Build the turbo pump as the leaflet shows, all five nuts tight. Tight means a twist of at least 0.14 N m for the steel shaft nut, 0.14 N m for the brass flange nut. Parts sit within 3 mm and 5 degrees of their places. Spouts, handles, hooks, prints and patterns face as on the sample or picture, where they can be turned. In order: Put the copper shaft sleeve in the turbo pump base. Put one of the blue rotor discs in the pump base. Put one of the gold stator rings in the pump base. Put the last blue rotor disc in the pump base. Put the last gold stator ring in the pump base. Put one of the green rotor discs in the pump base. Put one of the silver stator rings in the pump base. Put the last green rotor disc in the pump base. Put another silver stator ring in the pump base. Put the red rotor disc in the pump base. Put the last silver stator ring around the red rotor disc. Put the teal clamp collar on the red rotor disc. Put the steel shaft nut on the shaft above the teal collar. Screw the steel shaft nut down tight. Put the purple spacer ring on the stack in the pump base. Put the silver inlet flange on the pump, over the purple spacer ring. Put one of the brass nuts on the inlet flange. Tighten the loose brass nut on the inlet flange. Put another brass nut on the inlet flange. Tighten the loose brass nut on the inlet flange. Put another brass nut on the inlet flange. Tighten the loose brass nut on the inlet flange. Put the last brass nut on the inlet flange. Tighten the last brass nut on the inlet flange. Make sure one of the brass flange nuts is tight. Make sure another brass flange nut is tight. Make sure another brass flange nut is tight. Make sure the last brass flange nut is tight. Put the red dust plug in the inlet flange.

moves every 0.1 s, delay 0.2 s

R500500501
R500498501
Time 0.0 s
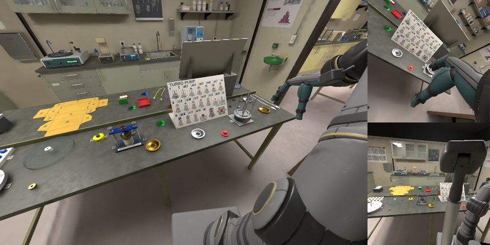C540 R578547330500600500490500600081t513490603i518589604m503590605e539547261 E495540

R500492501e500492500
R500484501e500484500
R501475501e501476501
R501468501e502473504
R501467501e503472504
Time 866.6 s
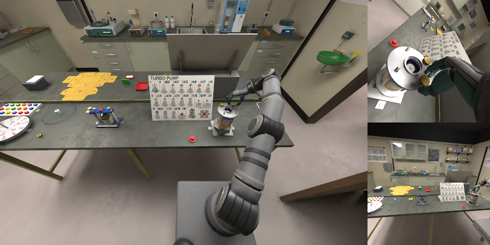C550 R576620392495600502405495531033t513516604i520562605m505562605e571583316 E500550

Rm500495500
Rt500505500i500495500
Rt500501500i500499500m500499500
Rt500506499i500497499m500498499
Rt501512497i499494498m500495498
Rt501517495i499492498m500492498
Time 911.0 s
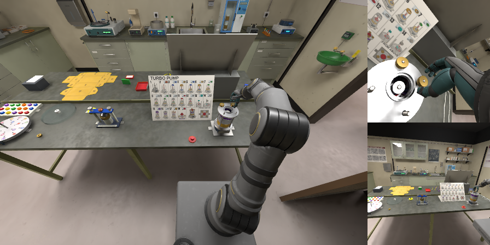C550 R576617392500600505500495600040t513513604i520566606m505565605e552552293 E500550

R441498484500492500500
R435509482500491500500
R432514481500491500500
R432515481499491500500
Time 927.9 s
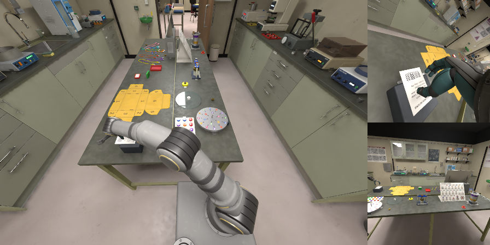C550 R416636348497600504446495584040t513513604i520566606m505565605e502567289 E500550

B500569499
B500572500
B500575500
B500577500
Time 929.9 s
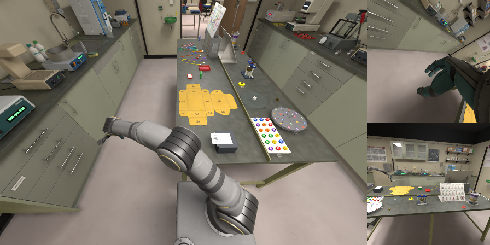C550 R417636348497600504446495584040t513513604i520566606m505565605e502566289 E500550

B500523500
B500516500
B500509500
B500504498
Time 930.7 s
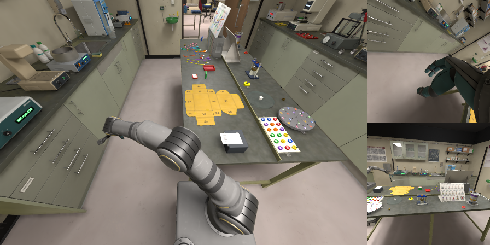C550 R416636348497600504446495584040t513513604i520566606m505565605e500566289 E500550

B501528465
B502533458
B502538452
B502543446
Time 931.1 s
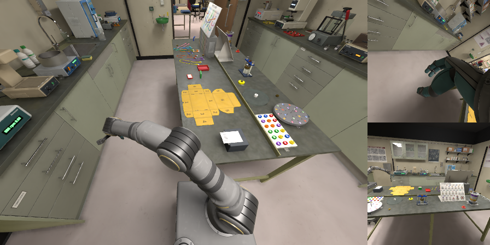C550 R416636348497600504446495584040t513513604i520566606m505565605e501567289 E500550

B502547440
B503552435
B503556430
B504560425
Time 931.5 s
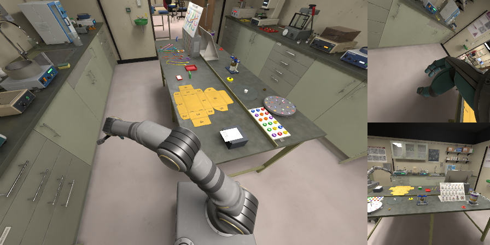C550 R417636348497600504446495584040t513513604i520566606m505565605e501567289 E500550

B505562421
B505565418
B505567415
B505570412
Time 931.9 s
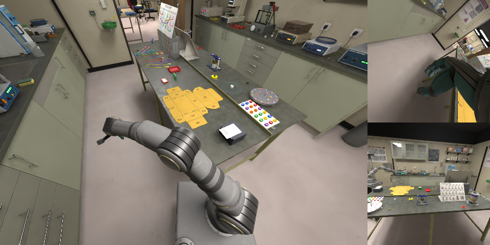C550 R417636348497600504446495584040t513513604i520566606m505565605e502566288 E500550

B506571410
B506572409
B507572408
B506572408
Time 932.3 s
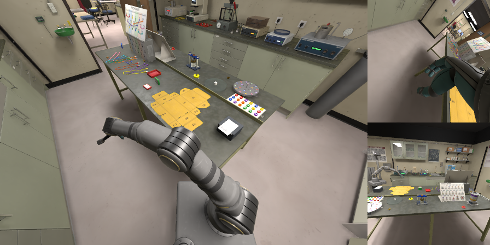C550 R417636348497600504446495584040t513513604i520566606m505565605e502566288 E500550

B506572409
B506571411
B506570413
B505567415
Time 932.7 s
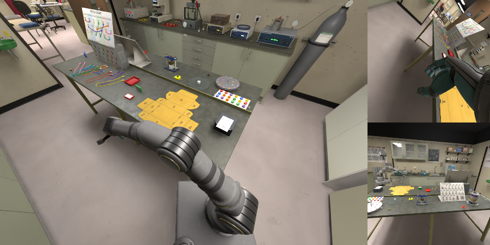C550 R417636348497600504446495584040t513513604i520566606m505565605e502566288 E500550

B505565417
B505562421
B504559425
B503555430
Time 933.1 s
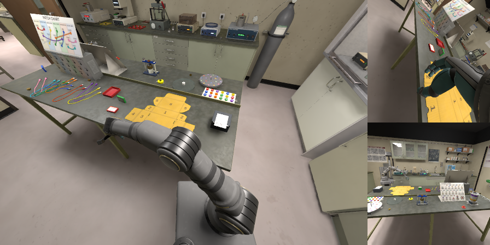C550 R417636348497600504446495584040t513513604i520566606m505565605e502566288 E500550

B503551435
B503547441
B502543447
B501538453
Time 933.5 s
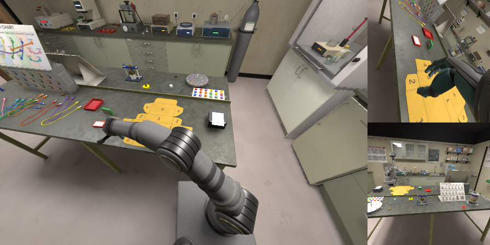C550 R417636348497600504446495584040t513513604i520566606m505565605e502566289 E500550

B501532459
B501526466
B501521473
B500515481
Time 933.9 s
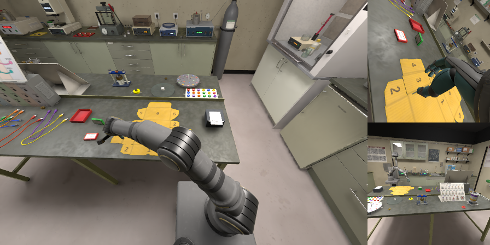C550 R417636348497600504446495584040t513513604i520566606m505565605e501566289 E500550

B500510488
hold
hold
hold
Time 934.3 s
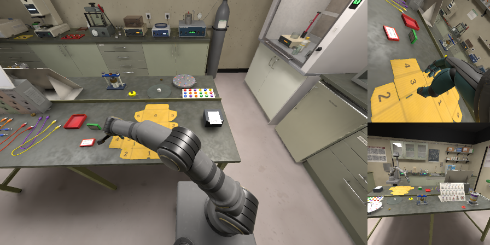C550 R417636348497600504446495584040t513513604i520566606m505565605e500566289 E500550

hold
hold
hold
B500502500
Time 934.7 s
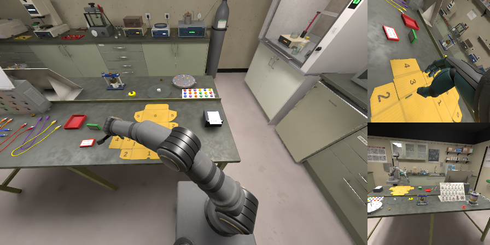C550 R417636348497600504446495584040t513513604i520566606m505565605e500566289 E500550

B500506500
B500512500
B500517500
B499521500
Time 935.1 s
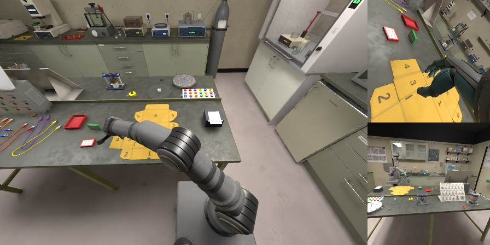C550 R416636348497600504446495584040t513513604i520566606m505565605e500567289 E500550

B499525500
B499529501
B499534501
B499538501
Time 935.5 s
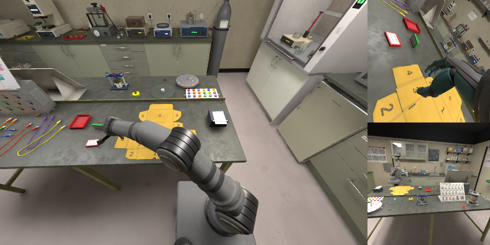C550 R416636348497600504446495584040t513513604i520566606m505565605e501567289 E500550

B499542500
B499546500
B499550501
B499553501
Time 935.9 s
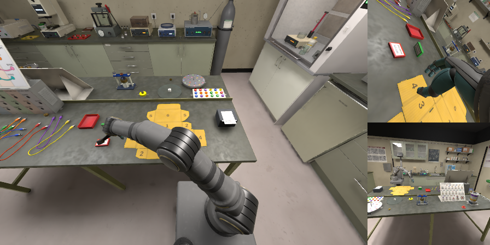C550 R416636348497600504446495584040t513513604i520566606m505565605e502567289 E500550

B498556501
B498560501
B498564501
B499567501
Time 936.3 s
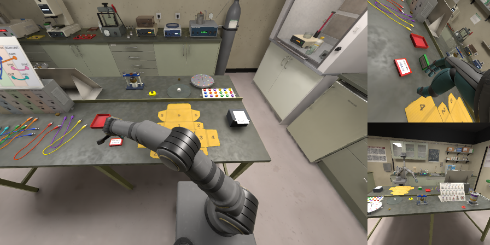C550 R416636348497600504446495584040t513513604i520566606m505565605e502567289 E500550

B498569501
B498571501
B498573501
B498575501
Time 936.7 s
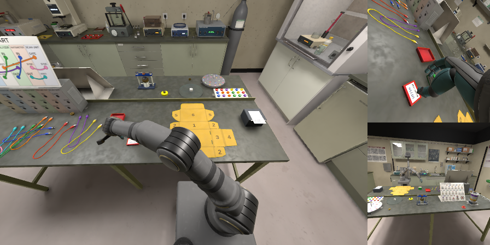C550 R417637348497600504446495584040t513513604i520566606m505565605e503566289 E500550

B498577501
B498579501
B498580501
B498581501
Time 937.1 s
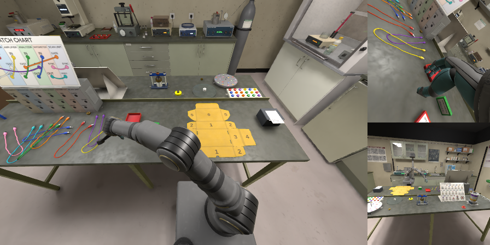C550 R417636348497600504446495584040t513513604i520566606m505565605e504567289 E500550

B498581501
B498582501
B498582501
B498582501
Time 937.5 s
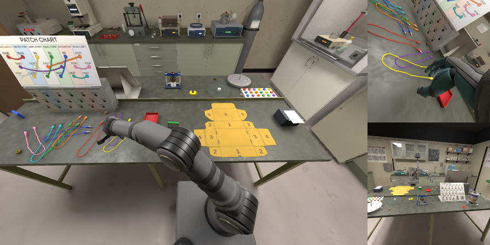C550 R417636348497600504446495584040t513513604i520566606m505565605e504566289 E500550

B498582501
B498581501
B497580501
B497579501
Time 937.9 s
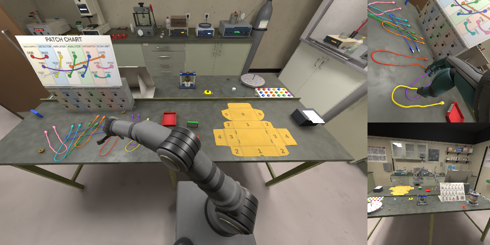C550 R417636348497600504446495584040t513513604i520566606m505565605e504566289 E500550

B498578501
B498576501
B498574501
B498571501
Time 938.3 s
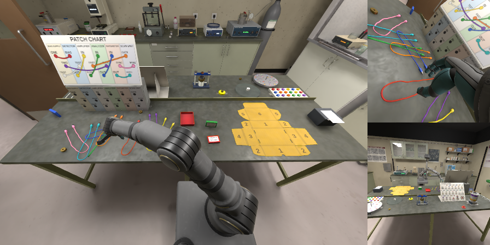C550 R417636348497600504446495584040t513513604i520566606m505565605e504566289 E500550

B499569501
B498567501
B498564501
B498561501
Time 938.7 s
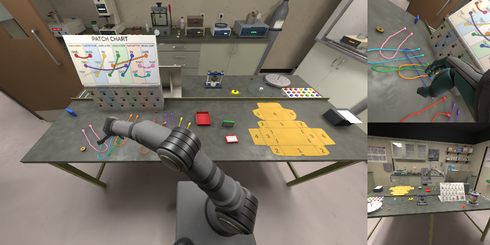C550 R417636348497600504446495584040t513513604i520566606m505565605e503566289 E500550

B499557501
B499554501
B499550501
B499547501
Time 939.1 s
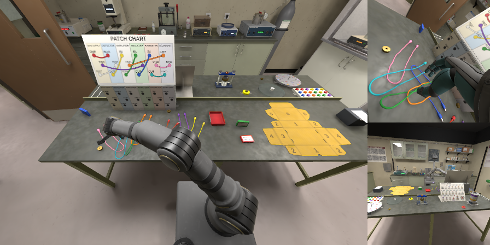C550 R417636348497600504446495584040t513513604i520566606m505565605e503566289 E500550

B499543500
B499539500
B499534500
B499530501
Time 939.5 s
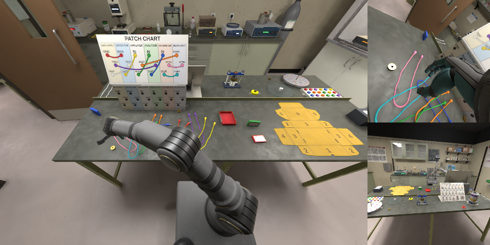C550 R417636348497600504446495584040t513513604i520566606m505565605e502566289 E500550

B499526501
B499522500
B499517500
B500512500
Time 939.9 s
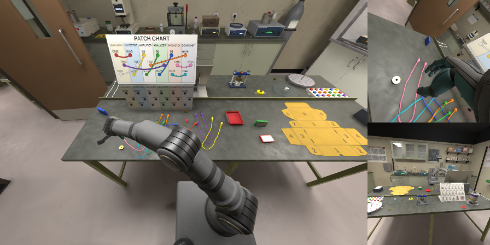C550 R417636348497600504446495584040t513513604i520566606m505565605e501566289 E500550

B500507500
hold
hold
R501501500
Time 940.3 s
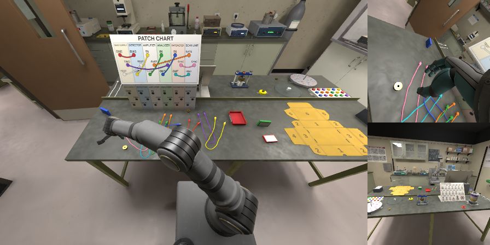C550 R417636348497600504446495584040t513513604i520566606m505565605e500566289 E500550

R498509499500498500500
R494520498500495500500
R490533496500492500500
R488541494500490500500
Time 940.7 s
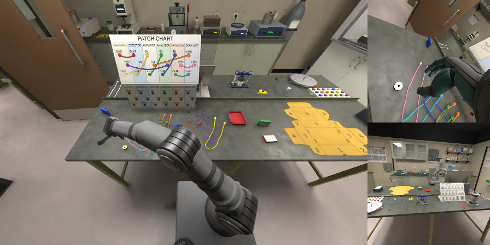C550 R416638348497600504445495584040t513513604i520566606m505565605e500567289 E500550

R488540494500490500500
R491533495500491501500
R495520497
R498509499
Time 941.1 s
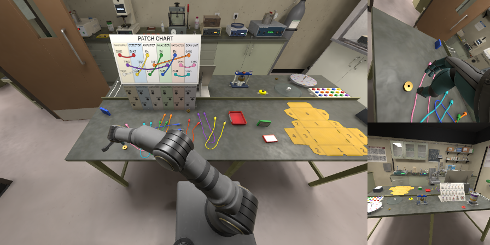C550 R412650346497600504437495577040t513513604i520566606m505565605e496572291 E500550

hold
R501499501500500500500
R501499501
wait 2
R502508498
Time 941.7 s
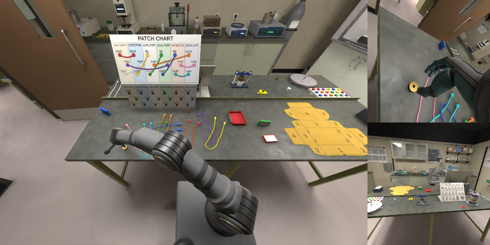C550 R411654346497600504434495575040t513513604i520566606m505565605e495575292 E500550

R503517497
R504525496
R503527497
R502523499
R501517500
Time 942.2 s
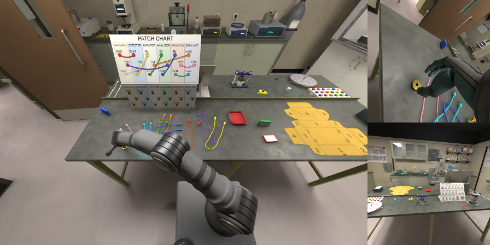C550 R412659345497600504434495575040t513513604i520566606m505565605e493576292 E500550

R501510500
hold
hold
hold
